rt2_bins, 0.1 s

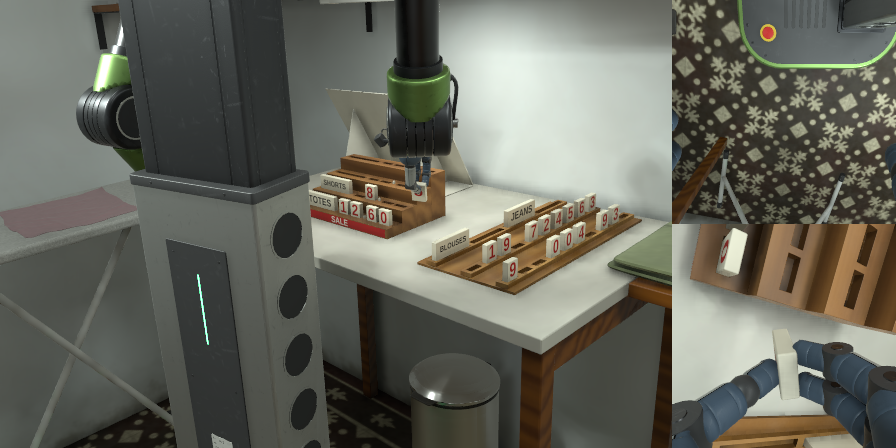R 480 14 981, 43 15 -89, 88 17 45, 5, tips 0 -10 144, 12 13 146, -12 13 146. L 92 221 773, 2 0 -100, -100 9 -3, 126, tips 0 75 145, 12 -74 147, -12 -74 147. Base. Camera -772 -704 1398, 75 57 -33, 59 -81 -7

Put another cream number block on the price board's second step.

0 133 142 128 129 132 115 255 128 128 128 128 128 128 128 128 128 128 128 128 128 128 128 0 128 128 128 128 128 128 128 128 128 128 128 128
